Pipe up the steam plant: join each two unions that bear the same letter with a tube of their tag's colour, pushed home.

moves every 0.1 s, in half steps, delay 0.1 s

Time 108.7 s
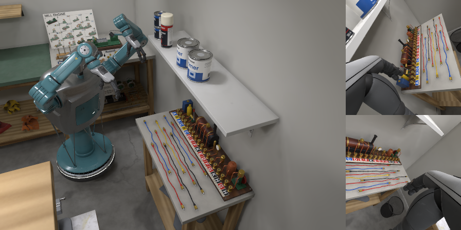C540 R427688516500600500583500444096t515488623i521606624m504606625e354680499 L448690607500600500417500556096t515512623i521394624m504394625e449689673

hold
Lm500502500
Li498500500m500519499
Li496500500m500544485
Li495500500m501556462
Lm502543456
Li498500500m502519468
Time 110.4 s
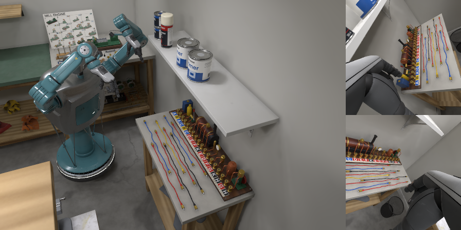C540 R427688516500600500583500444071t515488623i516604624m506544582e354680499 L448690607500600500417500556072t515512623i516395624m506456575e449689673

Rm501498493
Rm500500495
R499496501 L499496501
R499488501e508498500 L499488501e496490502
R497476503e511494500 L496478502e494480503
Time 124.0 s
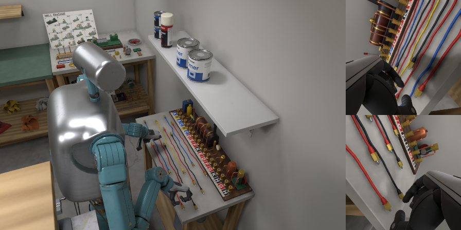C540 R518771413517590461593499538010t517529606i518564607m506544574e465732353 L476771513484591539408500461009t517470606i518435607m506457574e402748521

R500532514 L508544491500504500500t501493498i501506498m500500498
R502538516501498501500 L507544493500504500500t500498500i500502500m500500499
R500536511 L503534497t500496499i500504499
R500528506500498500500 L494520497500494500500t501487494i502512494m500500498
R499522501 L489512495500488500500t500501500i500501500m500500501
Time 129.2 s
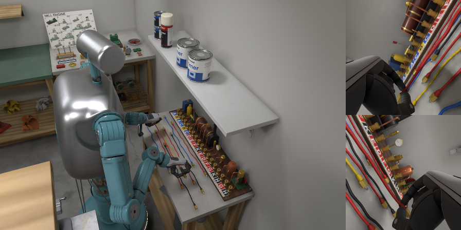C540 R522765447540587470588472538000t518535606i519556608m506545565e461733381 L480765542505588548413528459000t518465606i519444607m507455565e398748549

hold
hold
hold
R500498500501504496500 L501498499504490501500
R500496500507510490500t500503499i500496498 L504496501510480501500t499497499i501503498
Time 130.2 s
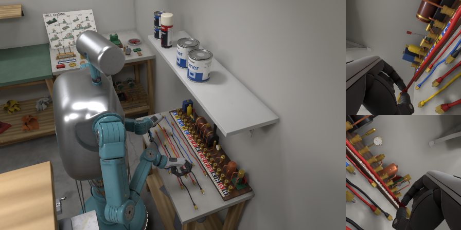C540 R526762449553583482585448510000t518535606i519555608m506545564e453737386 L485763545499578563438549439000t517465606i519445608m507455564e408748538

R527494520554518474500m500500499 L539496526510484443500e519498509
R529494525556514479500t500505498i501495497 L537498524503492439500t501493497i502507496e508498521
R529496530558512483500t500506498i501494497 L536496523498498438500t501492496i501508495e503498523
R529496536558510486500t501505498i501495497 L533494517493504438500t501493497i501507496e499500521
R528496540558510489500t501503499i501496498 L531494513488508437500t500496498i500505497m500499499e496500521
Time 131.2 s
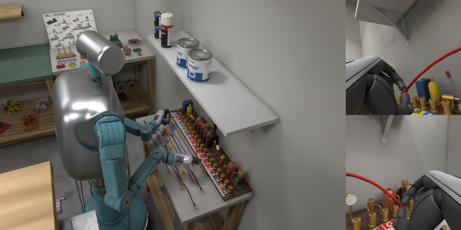C540 R541759472574553541565459436000t517535606i519555608m507545563e450746407 L505758552572549549510563423000t517465606i519445608m507455563e411748545

R525502570552510500500e525512570 L521486495462506450500e501500499
R526502577548512502500e551504565 L520484491456502456500e504500490
R529504580545514504500e556498572 L517482488454498462500e505502480
R535508574537514505500t501504499i501495497e542494584 L512484490451490473500e509502470
R539514564528514505500e531492584 L508486491453486486500
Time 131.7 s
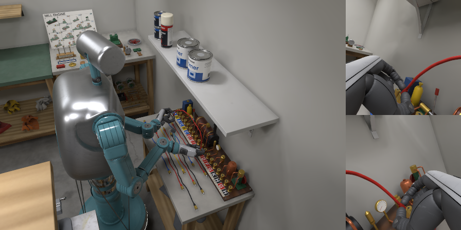C540 R549760492579534550556491418000t517535606i519555608m507545563e460747427 L511754550587535534528521406000t517465606i519445608m507456563e412748542

R537514546517512505500t501505498 L505490491462484497500
R530512529510508504500i501494496 L503494494473484502500
R516508512503504503500t501506497i501493495 L501496499486490503500
R506504503t500503499i500495497 L500498500
Ri500496497 L500500500
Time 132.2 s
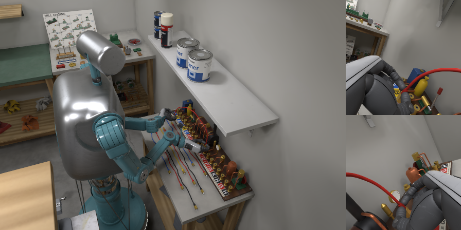C540 R555762499582532548550500414000t518536606i519555608m507545563e465745438 L511752549584542534538500407000t517465606i519445608m507456563e416747535

hold
hold
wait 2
R500500497
hold
hold
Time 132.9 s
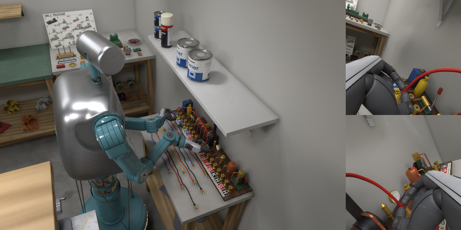C540 R555762499582532548551500414000t517535606i519556608m507545563e465745438 L511752548584542534537500407000t517465606i519445608m507456563e416747535

hold
R499506501508500494500
R499512501515500490500
R497514500511500491500
R499512501
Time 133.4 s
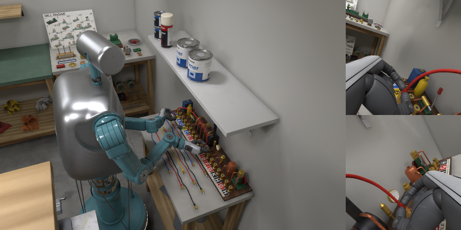C540 R555764499583525550551503414000t517535606i519556608m507545563e464746438 L511752548584542534537500407000t517465606i519445608m507456563e416747535

R500508500
R500508500
R499516499
R497524500
R496532502t500505498i501494497
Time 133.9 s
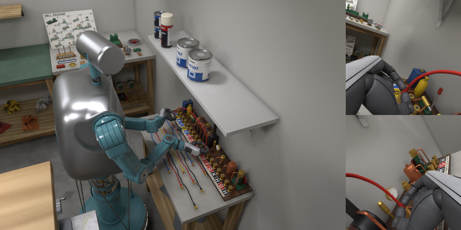C540 R555766499584523550551503414000t518535606i519556607m507545563e465745438 L511752548584542534537500407000t517465606i519445608m507456563e416747535

R494536503t500506498
R494532503t500507496i501493497
R493528502t500508496
R496516502t500509495i501492496
R497502500
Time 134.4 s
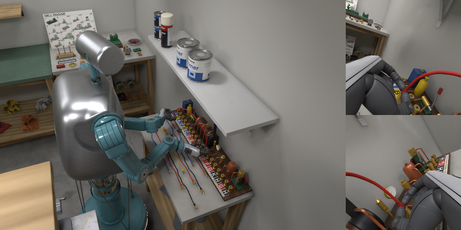C540 R555767499584523550551503414000t518535606i519556607m507545563e465745439 L511752548584542534537500407000t517465606i519445608m507456563e416747535

R499496499
R500494500t501508496
R500494500t501506497i502493496
Ri501493497
Ri501493496
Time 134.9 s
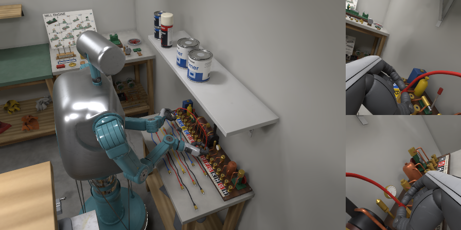C540 R555767499583525550551503414000t517536606i519556608m507545563e464746438 L511752549584542534537500407000t517465606i519445608m507456563e416748535

Rt501507497i501492496
Rt501506497i501494496
R500500500t500502499i500498499
R500502500t500499500i500501500
Rt501499500i500502500
Rt501498500i500502500
Rt501497501i500502500
R496500499t500497500
R483498489t500499500i500502500m500500501e491504483 L500500497500504497500
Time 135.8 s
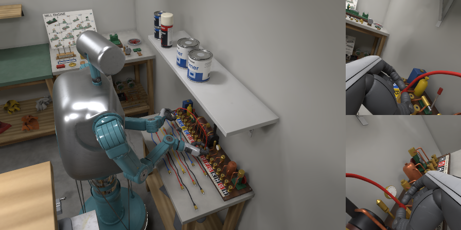C540 R555767499583524550551503414003t518533607i519558608m507545563e464746438 L511752548584542534537500407000t517465606i519445608m507456563e416747535

R468494475t500501500i500502500m500499505e481508465 L500502494500508494500
R453492453500498500500m500498507 L505506483501514493500
R447488434497492500500t500501500m500499507 L513510469503522491500
R458480413493486504500m500500506e473502380 L532516445501528490500
R476470403490480507500e492488363 L552520425501532490500
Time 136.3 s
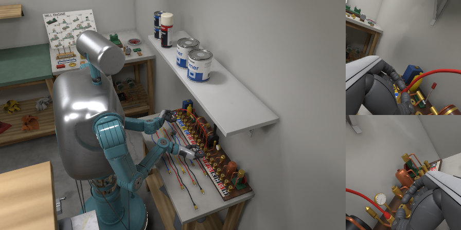C540 R545764488581526553554502416004t518533607i518560608m507543570e456748419 L514754543590537523525500403000t517465606i519445608m507456563e413748537

R499464405489476512500m500501503e508474367 L573520420501530493500t501496498e552490494
R515462415489478512500e518462382 L584520428501524496500t502495498i501505497e584478508
R523464426489480509500 L592522449500514500500t502494497i501506496e604466513
R524468434490482507500 L591524471497506503500t501493497i501507496m500499499e606456504
R518474449494488506500 L575520491496500504500e588458498
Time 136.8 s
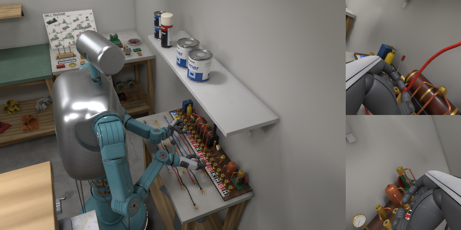C540 R546756465566539564569500428004t518533607i519560608m507544574e461738388 L535759525595532505505500400000t519465606i519445607m507456563e435741537

R515482464496492504500 L552514503494496506500t500492496i501508495e561464494
R507492481 L527510506e532480495
Le511494500
Lt501493497i502507496
Lt500496498i501505497
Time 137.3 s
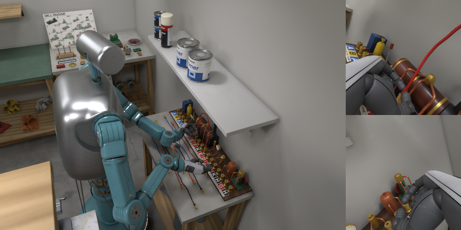C540 R548753458562542566573500432004t518533607i519560608m507544574e463733382 L544762525594535506507497400000t518464606i519445607m507455563e443736536

Lt500497499i501504498
hold
Lm500501501
hold
L500500500501500501500
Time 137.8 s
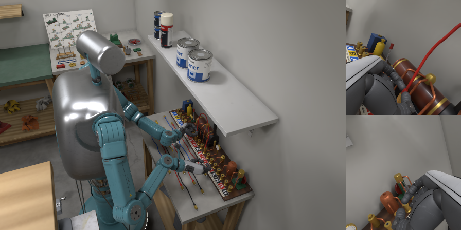C540 R548752459562542566573500431004t518533607i519560608m507544574e463733382 L544762525593535506507497400000t518465606i519445608m507455563e443736536

L500504500511500500500
L500508500521500498500e517488500
L500510500517500497500e520486502
L500510503507500498500e513490504
L500510500e507496501
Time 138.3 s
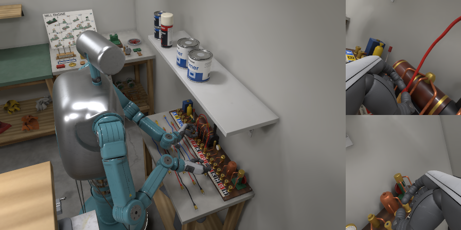C540 R548753459562542566573500431004t518533607i519560608m507544574e463733382 L544764525594533509507508401000t518465606i519445608m507456563e446734536

L500508500e507496501
L499514499e507496498
L497524500t500495498i501505497e507496496
L497532500i501506497e505496491
L496536502t499494497e504498490
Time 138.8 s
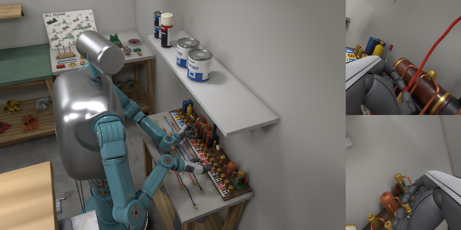C540 R548752459562542566573500431004t518533607i519560608m507544574e463733382 L544766525594532509507508401000t520465606i519445607m507456563e448732536

L494536500t499493496i501507497m500499499e501500490
L496526499t499492496i501508496
L497514500
L500500500t498492496e507494513
L501494501e512492514
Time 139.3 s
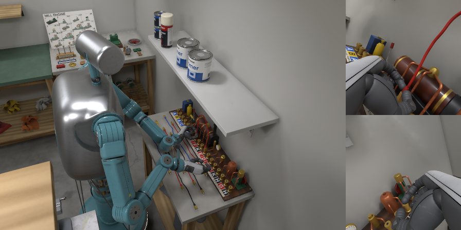C540 R548753459562542566573500431004t518533607i519560608m507544574e463733382 L544768525594533509507508401000t521464606i520444607m507455563e449732537

L501490501
hold
hold
hold
R500500500
Rt500499500i499502500 L500496500t501492496i500507497
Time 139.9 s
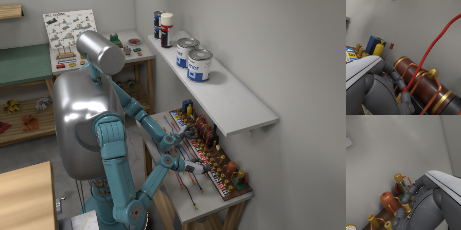C540 R548752459562542566573500431004t518533607i518560608m507544574e463733382 L544767525594533509507508401000t517465606i520445607m507455563e450731538

Rt500496500i499504500 L500498500t501497499i500503499
L500500500t501500500i501500500
L500502500t501501500i501499500
Rt500499500 Lt500502500i500498500
Lt500503500i500497499
L499502499
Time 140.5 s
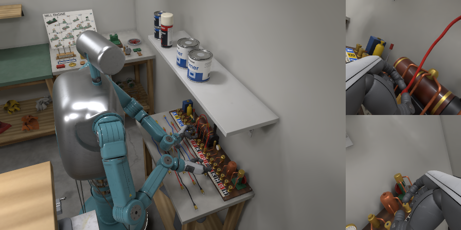C540 R548752459562542566573500431010t518529606i518564608m507544574e463733382 L544766525594533509507508401003t517467607i520443608m507455563e450731538

R483504500497500500500 L483500500
R462510502493502499500 L463498504t500499500i499498501m500501505
R442516506484502499500 L437500517504504504500m500502507
R431522506474498498500 L415504532510508507500m500501508e446524584
R428524506465492500500 L398508547517514517500i499499500m500501507e436516605
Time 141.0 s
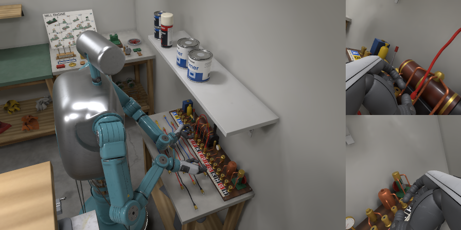C540 R539755459563547562572494431010t518529606i518564608m507544574e457734382 L534766527593535508505510401005t517468607i519440608m507456568e442736550

R431524503456486500500 L390508555525518529500e418512607
R436524503449482501500 L387506561531518540500e411502603
R444522504446478501500 L389504565532516544500e409494590
R449522507444476504500 L393502564531516549500m499500501e406490576
R454520508442476506500 L397500559530516553500e407486563
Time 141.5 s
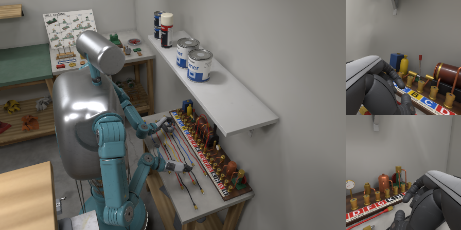C540 R521762460554571545582468452010t518529606i518564608m507544574e455733380 L505769543579561506483531407004t517467607i518439608m507457573e419736575

R458516510442476506500 L405498554528516554500e418480552
R462514511442474509500 L412498549527516556500e428478542
R466514512442474511500 L419498545526518557500e432480532
R471514514444474513500 L426498540523520557500e436482522
R474512516445476514500 L436500536523524557500e445486511
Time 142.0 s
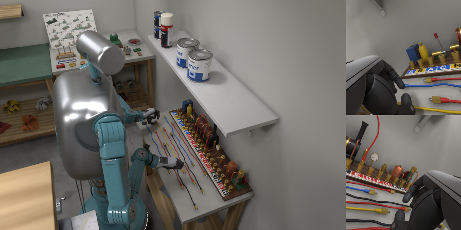C540 R510767461541590512591459492010t518529606i518564608m507544574e459736385 L479769556541590515451536421004t517467607i518439608m506457574e399730586

R476512516448476517500 L444502530523526555500e456490505
R481512515451476520500 L454504522521528553500e467496499
R485512513452476521500e515518545 L462506517520532552500e476502494
R489512512457480522500e496522548 L472508512520534549500e484508488
R493510510464482524500e480524547 L482510508517532543500e493512485
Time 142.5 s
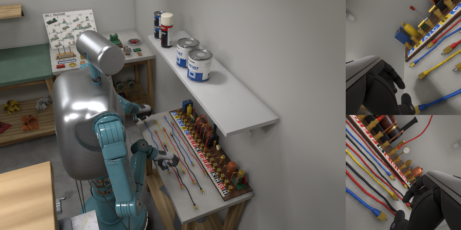C540 R504771464527593476594480527010t518529606i518564608m507544574e462742397 L465771564500596528419517444004t517467607i518439608m506457574e390729586

R497508506474486522500e477520539 L490510505514528535500e500514483
R500508503482488516500e480514530 L497510500511524527500e501514484
R500506503489492509500e488508519 L499506499506514514500e501508490
hold
hold
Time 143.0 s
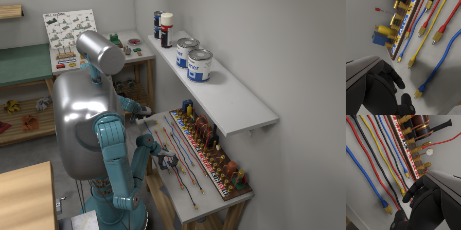C540 R503773464517591461592500539010t518529606i518564608m507544574e458745404 L462772565484591539407500462004t517467607i518439608m506457574e390732583

L500500500500500500500
Lt500501500i500498500
R494518503500502500500 L504512496t500503500i499496500e495510485
R490538507 L508530491500502500500e489520471
R490542507 L507536490e489518473
R494534503 L503532494
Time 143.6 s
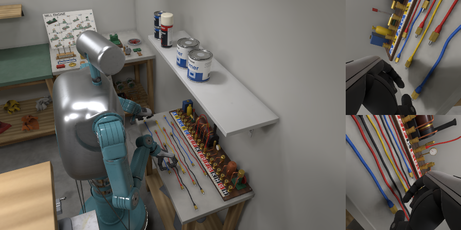C540 R502778465516590461592500538010t518529606i518564608m507544574e456745404 L463776563484591539407500463009t517470607i518436608m506457574e389735578

R494522500500504500500 L501526496t500501500
R491510497500510500500 L501520499
R496508499500510500500 L500516500
R503510500 L500512500
R503510500 L500508500
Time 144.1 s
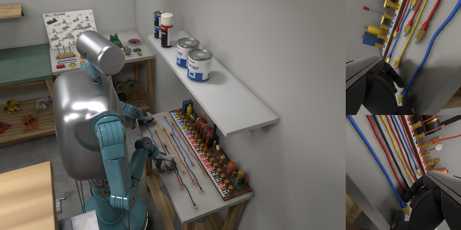C540 R501782465515590460594500533009t517529606i518564607m507544574e454746405 L463782563485591540407500463010t517471607i518435608m506457574e388735577

hold
Ri500502501
hold
Rt501501500i500500501 Lt500498500i500501500
R501506501t500505500i500496501 L500504500t500495500i500504500
R502504504 L500502500
R502502504i500496501
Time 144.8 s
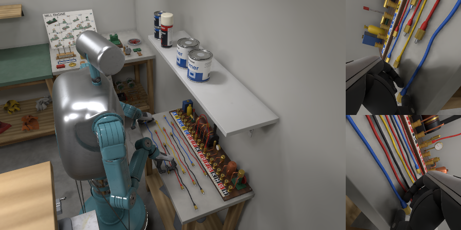C540 R501782465515591460594499533006t517532606i518562607m507544574e455746406 L464782563485591539407501463006t517468606i518437607m506457574e388735577

Ri500496501 L499502499i500504500
Rt500502500i500496500 Li500504500
Ri501495500 Lt500499500i500504500
Ri500497500 Lt500498500i500504500
Ri501497499 Lt500497500i500504500
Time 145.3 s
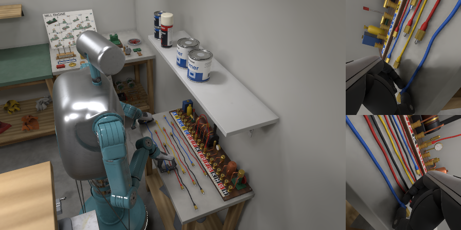C540 R502782466515591460594499533001t517535606i518558608m507544574e455746406 L464782563485591539407500463001t517465606i518441607m506457574e388735577

Rt501504498i501495498m500500497 Li500504500
Rt501507496i501492496 Lt501501500i500501500
R497498500i501493497m500500497 L497496500t501499498i501503498m500499499
R497490500m500500497 L497488500t501496497i501505497m501500497
R501480501501500499500t501505498i501495498m500500497 L501478501501500499500
